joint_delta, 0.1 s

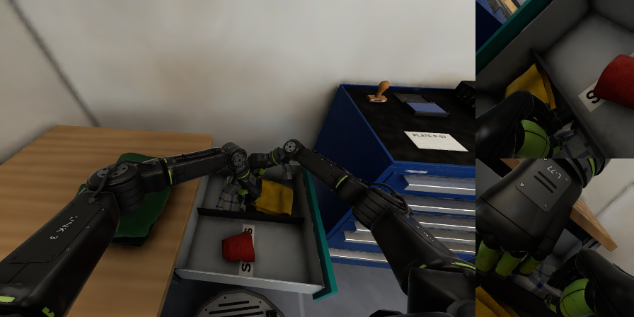R joints 51 29 -58 60 103 -55 -70, 566 -106 703, 7 23 -97, 24 94 24, 7, tips 15 36 124, 21 58 125, 4 58 125, -12 58 122, -28 59 109. L joints 71 3 -94 66 88 -65 -44, 458 -66 705, 7 31 -95, 23 92 31, 8, tips 15 -36 124, 21 -59 125, 4 -59 125, -12 -59 122, -27 -62 109. Torso joints 333. Base. Head -6 46. Camera 104 -9 1303, 69 -7 -72, -10 -100 0

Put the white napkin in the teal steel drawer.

R501500500501500500501508t500496500i500503500m500504500r499503500l500504500 L501500501498501499498507t500504500i500497499m500497500r500497500l500498500 B500500500 E501500
